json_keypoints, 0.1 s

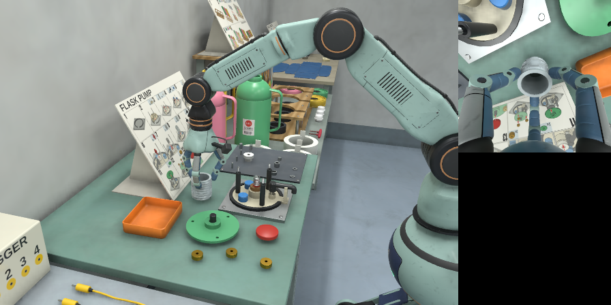R 561 25 62, 0 0 -100, 81 59 0, 51, tips 0 -33 146, 29 17 146, -30 17 146. Base. Camera 222 915 568, 26 -87 -41, -96 -29 1
{"arm": {"points": [561.0, 25.1, 181.7, 532.7, 3.9, 61.6, 590.2, 46.1, 61.8], "thumb": [0.0, -33.0, 146.0], "index": [29.2, 16.8, 146.2], "middle": [-29.8, 16.9, 146.3]}, "base": [0.0, 0.0, 0.000]}

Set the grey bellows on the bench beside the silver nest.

{"arm": {"points": [560.6, 25.1, 174.7, 538.8, 8.3, 54.5, 584.2, 41.7, 54.9], "thumb": [0.0, -23.8, 143.7], "index": [16.1, 9.4, 142.0], "middle": [-16.6, 9.6, 142.1]}, "base": [-0.1, -0.2, 0.000]}
